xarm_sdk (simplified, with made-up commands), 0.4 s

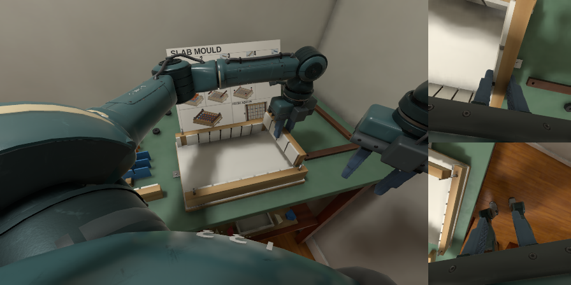R 392 -37 212, 0 0 -100, 0 -100 0, 41. L 537 154 105, 0 1 -100, 82 -58 -1, 22. Base. Head 40 46. Camera 91 52 481, 53 45 -72, 64 -77 0
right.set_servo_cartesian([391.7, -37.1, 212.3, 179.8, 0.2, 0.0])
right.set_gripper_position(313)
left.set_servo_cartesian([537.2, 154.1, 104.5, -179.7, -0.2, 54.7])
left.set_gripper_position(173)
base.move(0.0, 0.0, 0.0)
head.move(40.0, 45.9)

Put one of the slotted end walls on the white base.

right.set_servo_cartesian([391.6, -37.2, 212.3, 179.7, 0.2, 0.1])
left.set_servo_cartesian([538.0, 155.6, 98.7, -180.1, 0.0, 54.7])
left.set_gripper_position(0)
